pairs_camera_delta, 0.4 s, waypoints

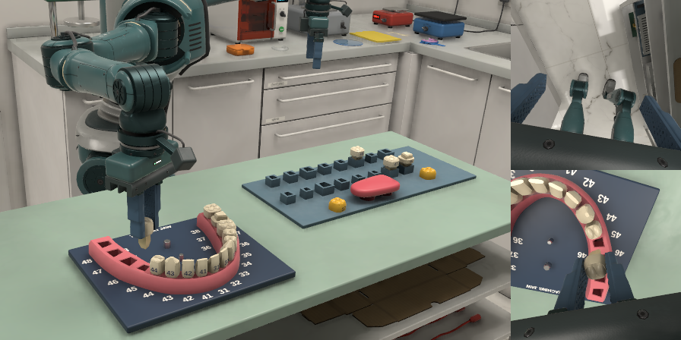R -163 81 940, -5 92 40, -47 33 -82, 23. L 160 -307 1760, -5 92 39, 7 39 -92, 110. Base. Camera 560, 5 -92 -39

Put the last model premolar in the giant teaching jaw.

R: position x=-2 y=+1 z=-2 rotation rx=-0.2 ry=+0.6 rz=+0.3 grip=-23 | L: position x=+0 y=+0 z=+0 | base forward=+0 left=+0 turn_left=+0.0
